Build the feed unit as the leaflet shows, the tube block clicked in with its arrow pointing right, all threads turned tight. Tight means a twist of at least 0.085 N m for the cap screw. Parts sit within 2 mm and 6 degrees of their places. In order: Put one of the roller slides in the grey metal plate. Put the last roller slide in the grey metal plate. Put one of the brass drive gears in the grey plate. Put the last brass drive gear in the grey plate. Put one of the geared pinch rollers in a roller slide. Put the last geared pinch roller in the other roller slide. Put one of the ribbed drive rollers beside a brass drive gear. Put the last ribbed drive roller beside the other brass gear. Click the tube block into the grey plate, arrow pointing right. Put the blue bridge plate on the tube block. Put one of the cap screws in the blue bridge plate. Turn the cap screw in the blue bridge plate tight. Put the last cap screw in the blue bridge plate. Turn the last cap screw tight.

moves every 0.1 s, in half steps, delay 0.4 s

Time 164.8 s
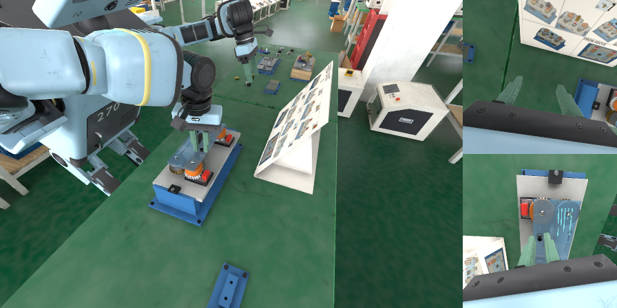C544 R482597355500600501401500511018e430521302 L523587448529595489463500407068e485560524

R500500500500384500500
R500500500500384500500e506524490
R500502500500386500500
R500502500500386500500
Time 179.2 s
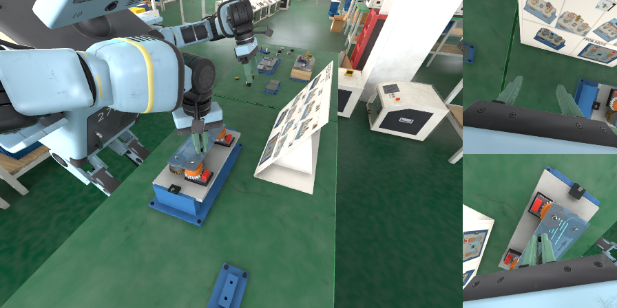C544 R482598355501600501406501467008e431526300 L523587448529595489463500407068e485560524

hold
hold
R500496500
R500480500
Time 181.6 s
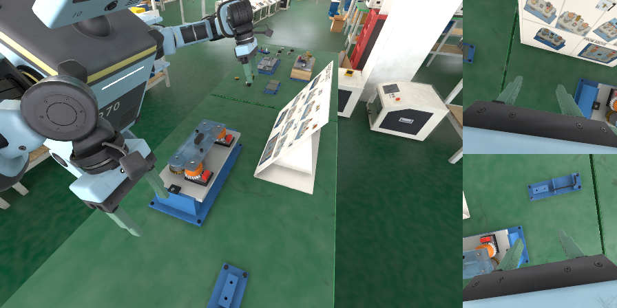C544 R465586299529595489464500407070e382544270 L523587448529595489463500407068e485560524

hold
hold
hold
hold
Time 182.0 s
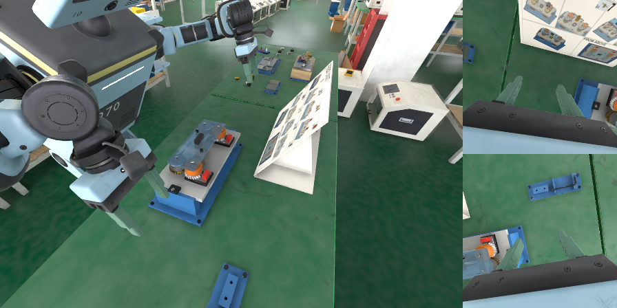C544 R465586299529595489464500407070e382544270 L523587448529595489463500407068e485560524

hold
hold
hold
hold
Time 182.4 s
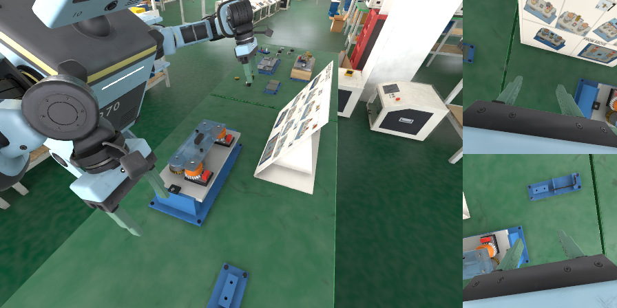C544 R465586299529595489464500407070e382544270 L523587448529595489463500407068e485560524

done
